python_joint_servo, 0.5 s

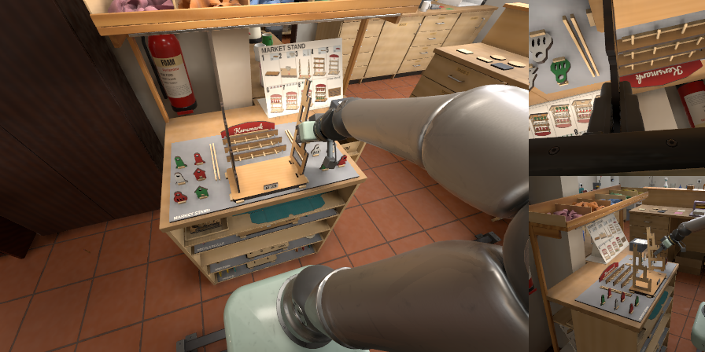R joints -12 -16 -35 133 29 26 -43, 438 -119 159, 67 9 -74, 2 99 14, 5. Torso joints 393. Base. Camera 6 129 551, 62 -18 -76, -28 -96 0
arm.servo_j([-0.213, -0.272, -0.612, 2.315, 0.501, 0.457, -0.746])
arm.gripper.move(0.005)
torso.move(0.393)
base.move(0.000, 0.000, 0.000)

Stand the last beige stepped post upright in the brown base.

arm.servo_j([-0.493, -0.379, -0.866, 2.431, 0.743, 0.230, -1.057])
arm.gripper.move(0.000)
